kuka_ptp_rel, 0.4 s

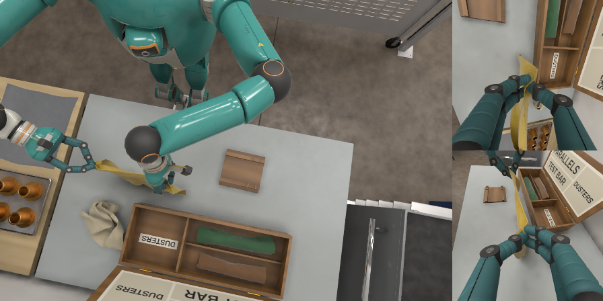R joints 83 56 -47 94 103 -58 59, 558 -31 1107, 25 74 -62, 97 -19 16, 0, tips 0 -6 144, 12 2 147, -12 1 145. L joints 109 62 -74 90 -86 89 53, 559 188 1101, 26 1 -97, 97 0 26, 0, tips 0 5 146, 12 -3 146, -12 -3 148. Torso joints 469. Base. Camera 558 356 1804, -16 -3 -99, -20 98 0

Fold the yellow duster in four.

R: PTP_REL {A1 -1.47, A2 1.20, A3 -0.79, A4 6.86, A5 -3.41, A6 2.65, A7 5.73}
L: PTP_REL {A1 -1.76, A2 4.75, A3 0.49, A4 7.99, A5 0.03, A6 -1.02, A7 3.03}
